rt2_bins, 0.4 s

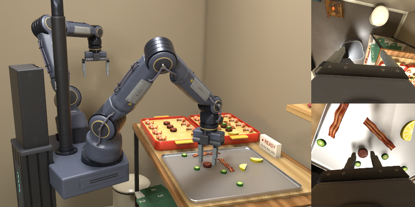R 389 -381 42, 0 0 -100, 43 -90 0, 44. L 310 432 265, 0 0 -100, 96 -27 0, 110. Base. Camera -488 -1331 601, 54 80 -25, 83 -56 0

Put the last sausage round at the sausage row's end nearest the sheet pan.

0 128 128 122 128 128 128 153 128 128 128 128 128 128 0 128 128 128
